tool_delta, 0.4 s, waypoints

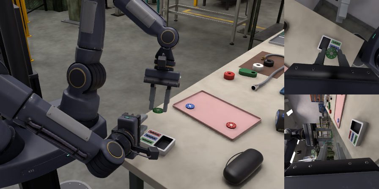R 3 500 695, 38 20 90, -2 98 -21, 24. L 52 510 794, -14 88 -45, -95 -1 30, 35. Camera 638, 0 50 86, 100 0 0

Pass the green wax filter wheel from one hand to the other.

R504502520503500507500 L520511506496502510493
